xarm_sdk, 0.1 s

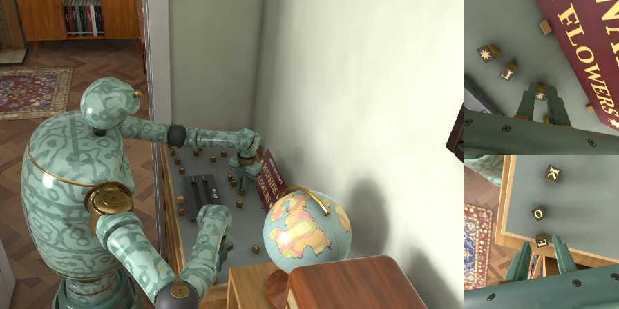R 347 -298 903, 0 0 -100, 93 37 0, 35. L 585 62 882, -1 -1 -100, 61 -79 1, 19. Base. Camera 58 -1117 1941, 30 76 -58, 94 -33 5
right.set_servo_cartesian([347.2, -298.2, 902.8, -179.8, 0.0, 111.6])
right.set_gripper_position(271)
left.set_servo_cartesian([584.6, 62.0, 882.0, 179.7, 0.7, 37.4])
left.set_gripper_position(146)
base.move(0.0, 0.0, 0.0)

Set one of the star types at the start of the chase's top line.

right.set_servo_cartesian([347.0, -298.0, 902.8, -179.8, 0.0, 111.6])
left.set_servo_cartesian([585.0, 61.9, 887.9, 179.6, 0.7, 37.4])
left.set_gripper_position(61)
base.move(0.0, 0.2, 0.0)
